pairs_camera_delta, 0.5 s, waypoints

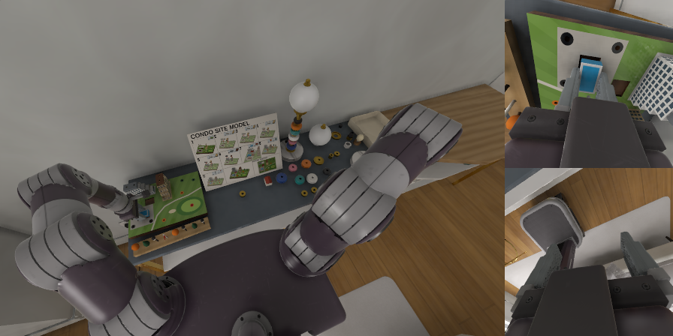R 299 203 748, 0 55 84, 100 -7 4, 94. L -491 203 854, 1 47 88, -34 -83 45, 29. Base. Camera 874, 0 -56 -83

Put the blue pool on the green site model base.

R: position x=+0 y=+0 z=+0 rotation rx=+0.0 ry=-0.1 rz=+0.0 | L: position x=-2 y=+6 z=+2 rotation rx=-0.5 ry=+0.0 rz=+0.1 grip=-29 | base forward=+0 left=+0 turn_left=+0.0
